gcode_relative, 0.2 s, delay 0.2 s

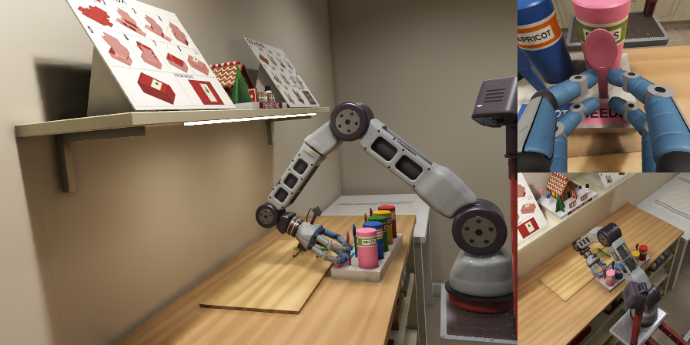R 664 -18 64, -88 5 -46, 6 100 0, 7, tips 18 -12 147, 18 11 147, -18 13 145, -18 -13 145. Base. Camera 376 1289 467, 37 -92 -11, -93 -37 -9

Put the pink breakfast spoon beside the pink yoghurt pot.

G91 G1 X0.0 Y0.0 Z0.0 A0.0 B0.0 C0.0 S8.6
M100 (thumb) 0.0 -9.1 3.0
M100 (index) 0.0 13.1 5.0
M100 (middle) 0.0 -2.0 0.0
M100 (ring) 0.0 2.0 0.0
